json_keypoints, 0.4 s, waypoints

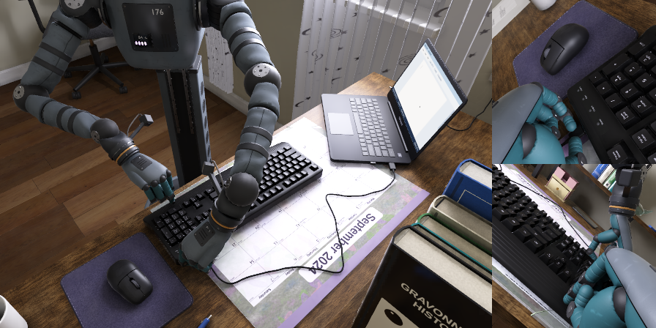R 430 69 31, 19 31 -93, 51 78 36, 0, tips 21 44 80, 17 48 125, 6 43 74, -10 40 66, -22 39 60. L 576 169 9, -11 3 -99, -60 80 9, 2, tips 17 -34 107, 19 -57 108, 7 -45 63, -10 -43 56, -22 -42 51. Camera 1006 295 725, -71 -5 -70, -6 100 -1
{"right": {"points": [407.1, 32.5, 143.1, 424.6, 61.6, 27.6, 434.8, 77.2, 34.8], "thumb": [21.3, 44.0, 80.3], "index": [17.1, 48.3, 124.7], "middle": [5.9, 43.2, 74.1], "ring": [-10.1, 40.0, 66.3], "little": [-22.4, 38.6, 59.8]}, "left": {"points": [589.3, 165.8, 128.0, 569.6, 178.2, 9.8, 582.7, 160.7, 7.8], "thumb": [17.1, -33.9, 106.6], "index": [18.5, -56.6, 107.9], "middle": [6.6, -44.9, 63.0], "ring": [-9.7, -42.5, 55.8], "little": [-22.0, -41.8, 51.2]}}

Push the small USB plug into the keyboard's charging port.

{"right": {"points": [408.0, 33.5, 131.0, 424.5, 60.4, 14.8, 434.9, 76.1, 21.6], "thumb": [21.4, 44.6, 80.5], "index": [15.1, 63.3, 127.6], "middle": [5.9, 43.2, 74.0], "ring": [-10.1, 40.2, 66.4], "little": [-22.3, 38.7, 60.0]}, "left": {"points": [587.0, 163.1, 127.8, 568.3, 177.4, 9.5, 582.6, 158.3, 7.4], "thumb": [17.1, -31.9, 106.4], "index": [18.5, -57.7, 107.9], "middle": [6.6, -44.2, 62.9], "ring": [-9.9, -42.0, 56.3], "little": [-21.7, -41.8, 51.2]}}
